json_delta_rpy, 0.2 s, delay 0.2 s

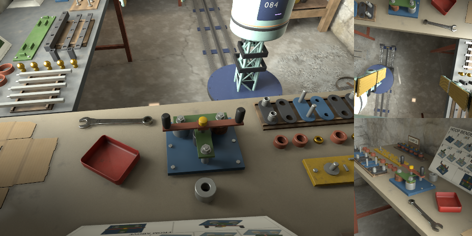R 398 -517 234, 0 0 -100, 0 -100 0, 176. Camera 1179 -469 562, -65 0 -76, 6 100 -5

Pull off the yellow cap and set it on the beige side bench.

{"arm": {"position": {"x": 5.4, "y": 1.3, "z": 0.2}, "rotation": {"roll": 0.0, "pitch": 0.0, "yaw": -0.5}, "grip": 0.76}}
